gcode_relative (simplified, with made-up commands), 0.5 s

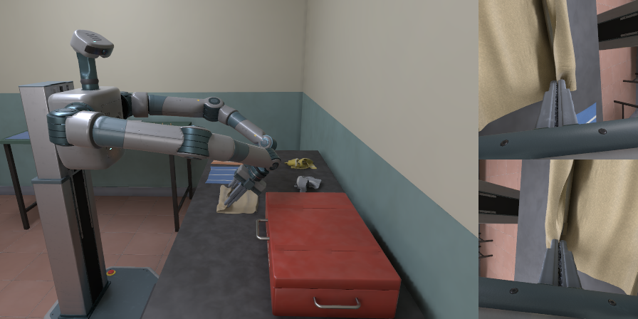R 588 -49 30, -64 9 -77, 77 0 -64, 2. L 591 143 27, -64 -8 -76, -77 0 64, 2. Base. Camera 685 -1274 625, -4 95 -31, 100 4 -1

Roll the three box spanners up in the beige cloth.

T1 G91 G1 X0.5 Y-0.1 Z0.0 A0.0 B0.0 C0.0 S14.3
T2 G91 G1 X0.0 Y0.0 Z0.0 A0.0 B0.0 C0.0 S13.8
